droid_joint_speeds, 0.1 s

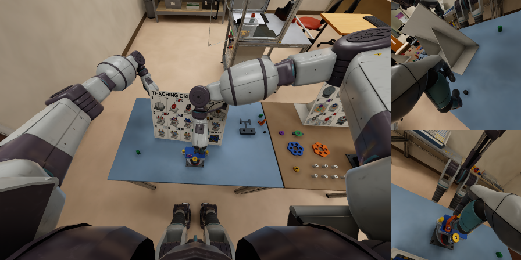R joints 92 31 -114 116 118 -69 -98, 333 -27 158, -8 -1 -100, -98 16 8, 4, tips 22 40 153, 24 73 155, 9 56 78. L joints 69 28 -67 43 98 -98 -122, 728 277 71, 0 -1 -100, 68 73 -1, 13, tips 24 -35 133, 26 -82 135, 9 -54 93. Torso joints 565. Base. Head 0 60. Camera 99 0 748, 50 0 -87, 0 -100 0

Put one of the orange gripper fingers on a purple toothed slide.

[0.00, 0.00, 0.00, 0.00, 0.00, 0.00, 0.00, 0.86, 0.000, -0.016, -0.002, -0.001, 0.027, -0.005, 0.000, -0.005, 0.041, 0.00, 0.00, 0.00, 0.00, 0.00, 0.00, 0.00, 0.89, 0.000, 0.000, 0.000, 0.000, 0.000, 0.000, 0.000, 0.000, 0.000, 0.000, 0.000, 0.000, 0.00, 0.00, 0.00]
